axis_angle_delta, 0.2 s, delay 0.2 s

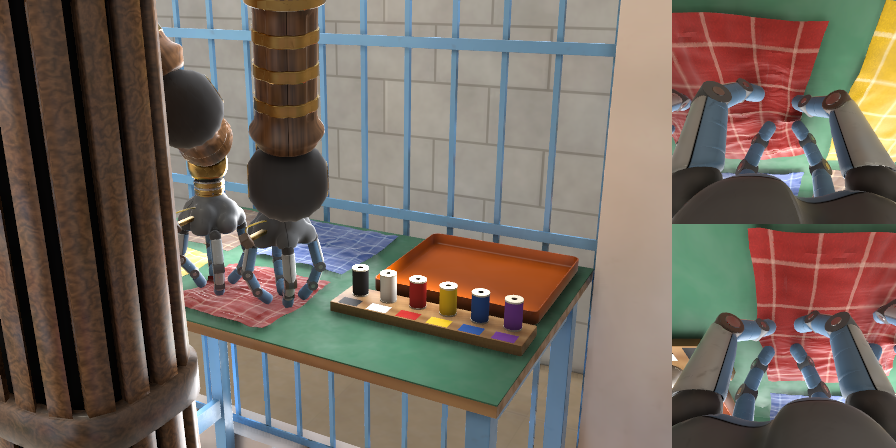R 465 64 -1, 0 0 -100, 70 71 0, 37, tips 0 -30 178, 34 0 179, 0 27 179, -35 0 180. L 460 232 -1, -1 0 -100, -72 70 0, 42, tips 0 29 180, 50 -1 179, 0 -33 179, -31 0 179. Base. Camera -643 -750 618, 80 50 -33, 52 -85 -2

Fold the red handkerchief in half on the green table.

right position: -0.1 0.1 -0.2; rotation: 0.42 0.89 0.18 0.3; gripper: 2.4; thumb: 0.0 0.7 0.0; index: 0.1 0.0 0.0; middle: 0.0 -0.8 0.0; ring: 0.2 0.0 -0.1
left position: 0.1 -0.1 -0.3; rotation: -0.19 -0.96 -0.22 0.5; gripper: 2.6; thumb: 0.0 -1.0 -0.1; index: 0.0 0.0 0.1; middle: 0.0 0.7 0.0; ring: 0.8 0.0 0.0
base: 0.0 0.0 0.0
